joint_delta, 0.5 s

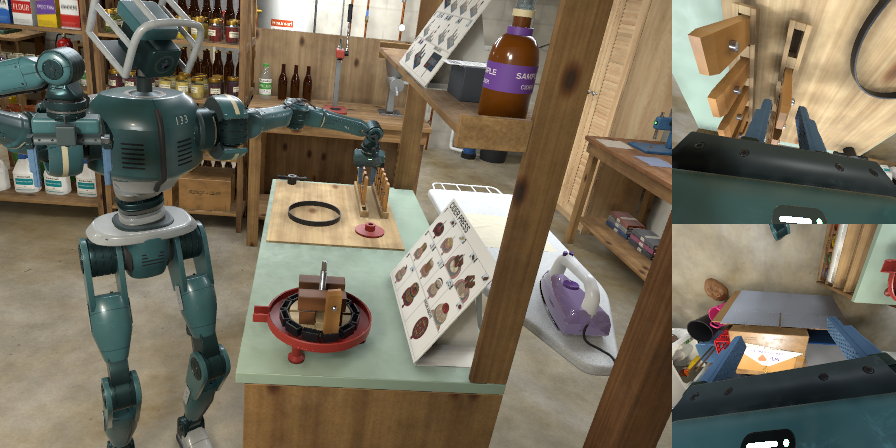R joints 133 54 -100 108 -58 106 -109, 372 -239 409, 0 0 -100, 26 97 0, 110. L joints 91 119 -107 47 -93 74 -101, -57 826 127, -20 14 -97, -53 -85 -1, 34. Torso joints 440. Base. Camera 1443 -400 798, -73 54 -41, 56 82 9

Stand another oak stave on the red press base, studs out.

R501499500499501501500500 L507499494497497499499466 T499 B500500500
